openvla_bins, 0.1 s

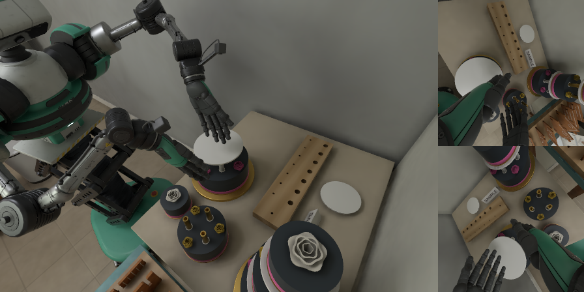R -53 -8 604, 58 -33 74, 26 94 22, 28, tips 56 104 74, 27 141 100, 4 153 102, -18 145 98, -39 121 88. L -39 -38 571, -14 92 -37, -57 -38 -73, 29, tips 55 -104 74, 26 -143 97, 4 -154 102, -18 -145 97, -40 -123 85. Base. Camera 678, -11 -69 -71

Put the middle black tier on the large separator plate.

127 134 125 128 129 129 74 128 128 128 128 128 128 128 128 128 128 128 128 128 128 128 125 142 117 128 132 132 76 128 128 128 128 128 128 128 128 128 128 128 128 128 128 128 128 128 128
